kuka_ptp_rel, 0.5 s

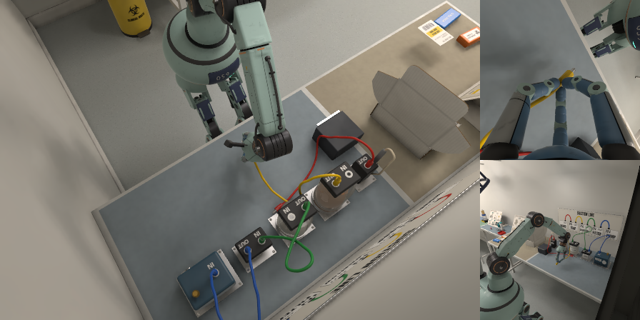R joints 15 40 85 -3 72 -127, 414 -144 65, -46 2 -89, -34 92 20, 6, tips 0 -9 146, 11 6 144, -9 7 147. Torso joints 243. Base. Camera 785 -415 991, -35 22 -91, 57 82 -2

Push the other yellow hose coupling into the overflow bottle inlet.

PTP_REL {A1 -0.59, A2 -9.06, A3 0.44, A4 -0.14, A5 -11.65, A6 4.85}
GRIP(0.0)
